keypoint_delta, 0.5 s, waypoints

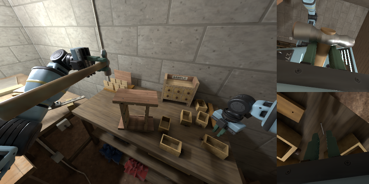R 432 470 291, 0 100 0, 33 0 -94, 16. L -134 115 353, 95 -2 -32, -1 -100 2, 25. Base. Head -4 35. Camera 1331, 0 57 82, 100 0 0

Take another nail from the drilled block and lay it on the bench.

R500479501 L493493516490526473489477474 B500500500 E501500
